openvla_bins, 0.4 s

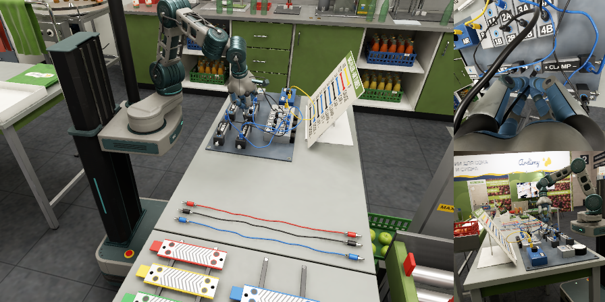R 73 -191 1273, 16 56 81, -92 39 -9, 3, tips 0 -12 159, 11 0 160, 0 10 160, -8 0 160. Base. Camera 1584, -1 -81 -59

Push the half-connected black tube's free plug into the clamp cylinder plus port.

128 128 128 128 128 128 0 128 128 128 128 128 128 128 128 128 128 128 128 128 128 128
